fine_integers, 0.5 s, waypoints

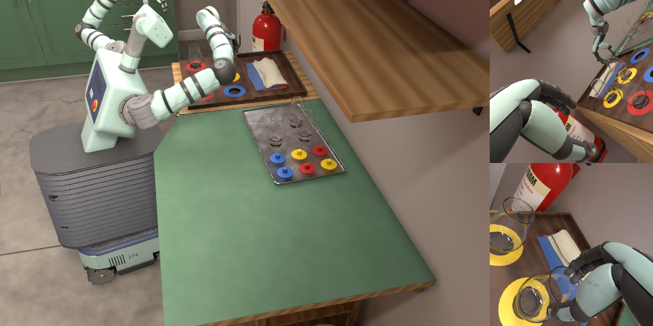R 600 49 132, 0 0 -100, 99 17 0, 39, tips 13 10 104, 18 63 105, 4 61 105. L 396 388 221, 34 -25 -91, -73 53 -42, 52, tips 13 -7 105, 18 -71 106, 4 -72 106. Base. Camera 3 -1502 943, 30 70 -65, 92 -40 0
60036,4945,13184,20232,24005,-7,3910,1301,1008,10427,1793,6302,10519,372,6054,10529,39572,38782,22144,-13087,25753,-5713,5180,1251,-709,10457,1795,-7138,10585,354,-7162,10562,0,0,0

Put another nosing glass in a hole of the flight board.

60160,4657,12197,20233,24007,-10,2448,1396,2414,10254,1697,5334,10329,409,5766,10375,39557,38761,22157,-13090,25757,-5709,5188,1261,-680,10457,1791,-7155,10585,357,-7179,10564,0,-14,5
